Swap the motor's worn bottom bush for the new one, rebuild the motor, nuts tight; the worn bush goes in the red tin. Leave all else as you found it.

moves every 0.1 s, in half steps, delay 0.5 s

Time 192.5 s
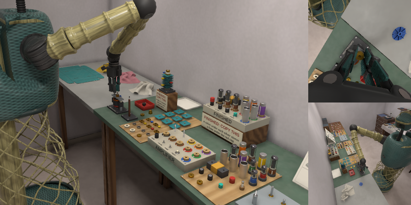C522 R443668729500600500555500583020e489536646

R500510500
R498508501
hold
hold
R500502500500530500500
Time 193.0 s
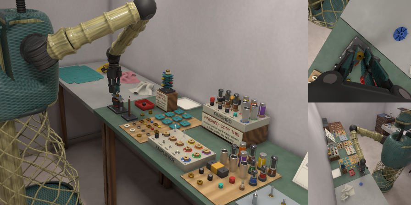C522 R443671729500600500555500583020e490538648

R500502500500560500500
R500502500500570500500
R500502500500570500500
R498502501500572500500
R499502502500566500500e499498504
R501502502500542500500
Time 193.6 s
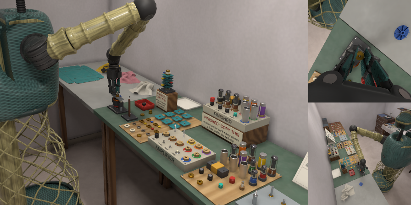C522 R443672729500600500562500578020e490538648

R500502500500516500510
R500502500500504500509
R498502501500500500500
hold
R500500500500492500500
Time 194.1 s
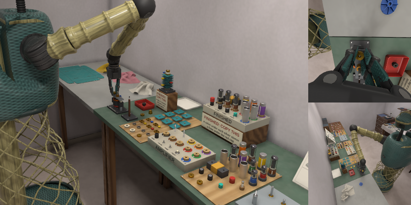C522 R443672729500600500597500525020e489536649

R501500502500458500500
R501500502500426500500
R505498503500442500500
R508496508500478500500
R495498522
